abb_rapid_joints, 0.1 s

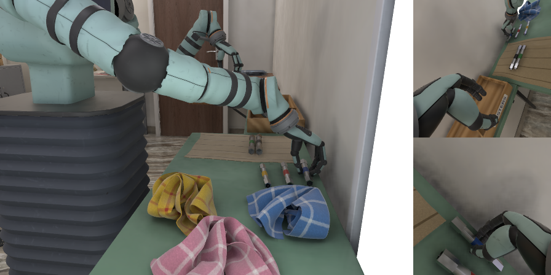R joints 59 24 -66 63 44 -64 83, 610 -91 13, 4 0 -100, 100 -3 4, 11, tips 13 26 105, 18 50 105, 3 50 106. L joints 14 28 25 125 101 -136 36, 394 347 193, 0 0 -100, -90 43 0, 39, tips 13 -13 104, 18 -66 105, 4 -65 105. Torso joints 312. Base. Camera 482 -786 297, -14 95 -29, 99 14 -1
T_ROB_R: MoveAbsJ [58.9,24.1,-65.6,62.9,43.8,-64.0,82.7], vmax, fine, tool0;
T_ROB_R: g_MoveTo 11.2;
T_ROB_R: Set_thumb [12.8,25.9,105.0];
T_ROB_R: Set_index [17.8,49.5,105.5];
T_ROB_R: Set_middle [3.0,50.0,105.8];
T_ROB_L: MoveAbsJ [14.1,28.1,24.8,125.2,101.1,-136.3,36.3], vmax, fine, tool0;
T_ROB_L: g_MoveTo 39.4;
T_ROB_L: Set_thumb [13.0,-13.5,104.1];
T_ROB_L: Set_index [17.9,-65.7,105.3];
T_ROB_L: Set_middle [3.6,-65.3,104.8];
Set_torso [311.7];
Set_base [0.0,0.0,0.0];

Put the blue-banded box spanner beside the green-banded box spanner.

T_ROB_R: MoveAbsJ [58.9,24.1,-65.6,62.9,43.7,-64.0,82.8], vmax, fine, tool0;
T_ROB_R: g_MoveTo 0.0;
T_ROB_R: Set_thumb [14.9,44.4,98.8];
T_ROB_R: Set_index [17.0,38.4,101.5];
T_ROB_R: Set_middle [3.6,44.1,103.3];
T_ROB_L: g_MoveTo 39.3;
T_ROB_L: Set_thumb [13.2,-13.8,104.2];
T_ROB_L: Set_index [17.8,-65.2,105.4];
T_ROB_L: Set_middle [3.6,-65.0,105.0];
Set_base [0.1,0.0,0.0];
